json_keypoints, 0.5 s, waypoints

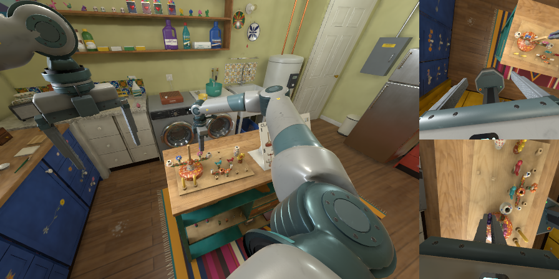R 631 -472 140, 0 -1 -100, -91 42 0, 11. L 520 -62 430, 0 0 -100, 0 -100 0, 128. Camera 121 -62 681, 59 -55 -59, -68 -73 0
{"right": {"points": [631.6, -471.4, 259.8, 645.2, -478.6, 139.8, 617.1, -465.6, 139.9]}, "left": {"points": [519.8, -62.6, 549.6, 519.7, -136.3, 429.4, 519.5, 11.7, 429.7]}}

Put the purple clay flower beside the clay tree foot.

{"right": {"points": [646.5, -427.3, 232.2, 658.9, -432.8, 112.2, 634.4, -421.2, 112.2]}, "left": {"points": [519.4, -63.2, 549.6, 519.3, -136.9, 429.4, 519.1, 11.1, 429.8]}}
